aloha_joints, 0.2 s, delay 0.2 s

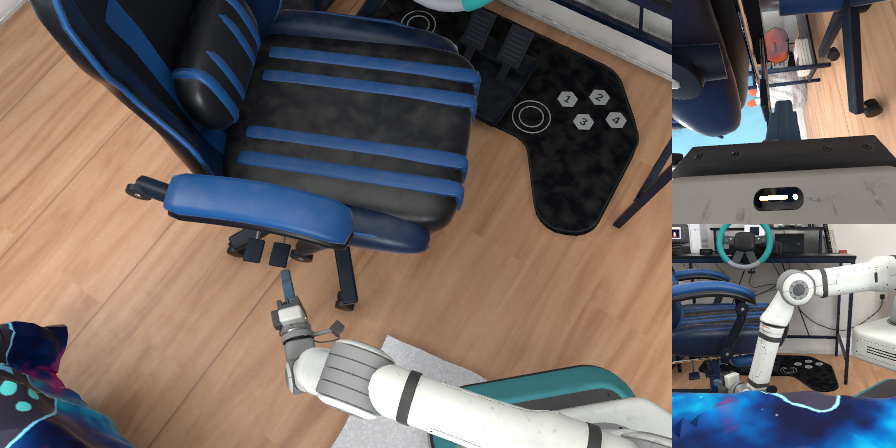R joints -60 89 76 59 -76 77, 544 478 329, 99 6 -11, -11 -1 -99, 0. Torso joints 162. Camera 162 317 1554, 37 2 -93, -16 -98 -9
[-1.055, 1.554, 1.328, 1.030, -1.323, 1.342, 0.00, 0.162]

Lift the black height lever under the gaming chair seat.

[-1.004, 1.535, 1.294, 0.990, -1.282, 1.305, 0.00, 0.162]
